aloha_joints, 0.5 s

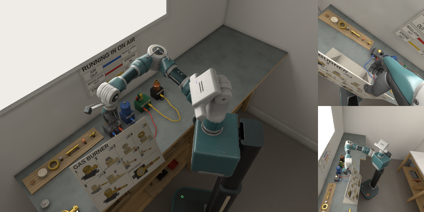R joints 106 38 -92 105 -84 97 -74, 484 -62 299, -37 31 -88, 68 -56 -48, 40, tips 15 19 124, 21 75 125, 4 74 125, -12 75 121, -27 77 109. Torso joints 762. Base. Camera 141 536 1227, 13 -63 -77, -98 -17 -3
[1.857, 0.663, -1.604, 1.826, -1.460, 1.686, -1.293, 0.42, 0.015, 0.019, 0.124, 0.021, 0.075, 0.125, 0.004, 0.074, 0.125, -0.012, 0.075, 0.121, -0.027, 0.077, 0.109, 0.762, 0.000, 0.000, 0.000]

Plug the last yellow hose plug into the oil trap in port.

[1.853, 0.576, -1.632, 1.748, -1.463, 1.656, -1.298, 0.42, 0.015, 0.019, 0.124, 0.021, 0.075, 0.125, 0.004, 0.073, 0.125, -0.012, 0.075, 0.121, -0.027, 0.077, 0.109, 0.763, 0.000, 0.000, 0.000]
